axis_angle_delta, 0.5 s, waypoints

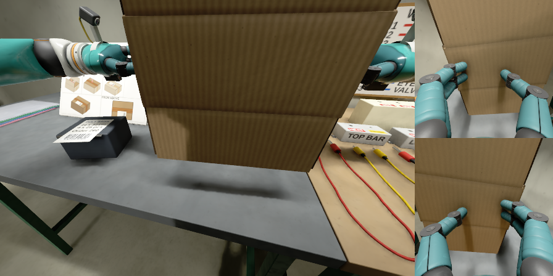R 514 -156 225, 1 100 0, 98 -1 19, 61, tips 0 -39 146, 12 37 147, -12 39 147. L 519 144 226, 2 -100 -2, -99 -1 -16, 59, tips 0 39 145, 12 -38 146, -12 -38 147. Base. Head 7 32. Camera 197 10 250, 84 10 -53, 11 -99 0

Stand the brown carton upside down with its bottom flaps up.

right position: -0.2 1.3 0.2; rotation: 0.58 -0.26 0.77 0.2; gripper: 6.2; thumb: 0.0 0.0 0.1; index: 0.0 0.6 0.1; middle: 0.0 -0.3 0.0
left position: -0.3 -1.2 0.1; rotation: 0.04 -0.40 -0.92 0.3; gripper: 6.8; thumb: 0.0 0.6 0.1; index: 0.0 -0.7 0.1; middle: 0.0 -0.1 0.0
base: -0.1 -1.8 2.2
